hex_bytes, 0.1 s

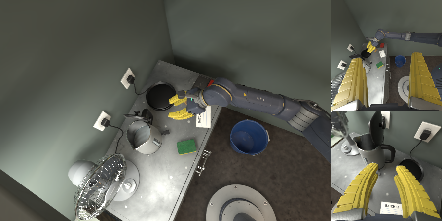R -84 750 275, -79 61 -1, 4 6 100, 44. L 21 380 -138, 29 51 81, 94 2 -34, 110. Camera 1796, -14 93 34, 99 15 0

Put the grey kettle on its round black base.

7E28569137E97CA7EC9D7800800800800800800002
